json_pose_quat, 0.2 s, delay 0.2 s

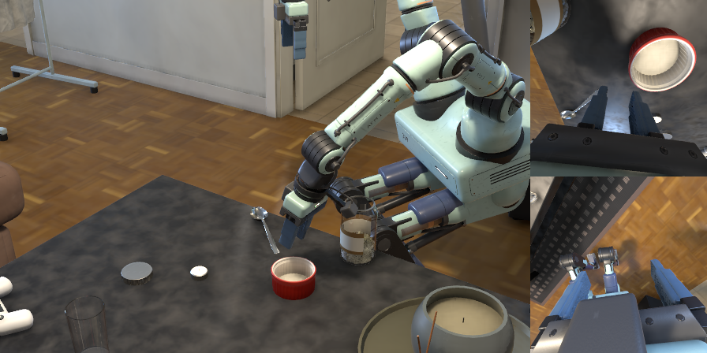R 295 -190 312, 0 0 -100, 0 -100 0, 94. L 451 306 83, 20 -25 -95, 79 61 1, 34. Camera 832 1562 931, -22 -85 -47, -96 26 -2
{"right": {"position": [0.295, -0.190, 0.312], "rotation": [0.000, 1.000, 0.001, 0.000], "gripper": 0.094}, "left": {"position": [0.451, 0.306, 0.083], "rotation": [0.146, 0.436, 0.886, -0.067], "gripper": 0.034}}

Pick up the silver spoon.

{"right": {"position": [0.295, -0.190, 0.311]}, "left": {"position": [0.464, 0.238, 0.066], "rotation": [0.039, 0.630, 0.775, -0.027]}}
